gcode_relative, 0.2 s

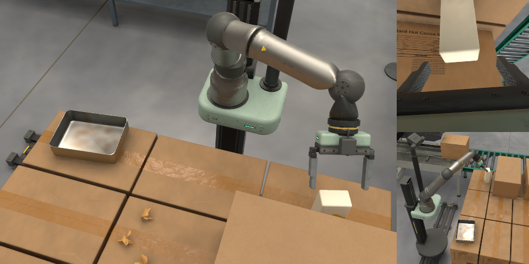R 575 386 1242, 62 18 -77, -28 96 0, 110. Camera 1160 225 2023, -62 -19 -76, -30 95 0

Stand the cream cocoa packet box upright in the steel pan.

G91 G1 X3.9 Y1.1 Z-8.7
